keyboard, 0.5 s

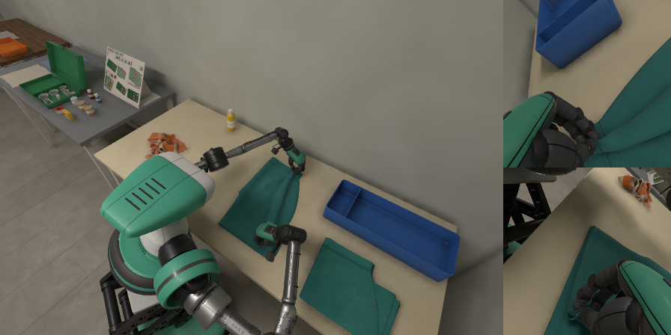R 57 923 433, -1 100 0, -77 -1 64, 0, tips 14 49 120, 26 54 123, 3 59 126, -12 53 122, -28 54 109. L 230 929 830, -1 100 0, -87 -1 50, 0, tips 15 -49 120, 23 -58 126, 5 -57 125, -12 -51 122, -27 -54 109. Base. Camera 1761, 1 74 68, 100 -1 0

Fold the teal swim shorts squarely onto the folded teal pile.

R> d1 f3 s1 L> f1
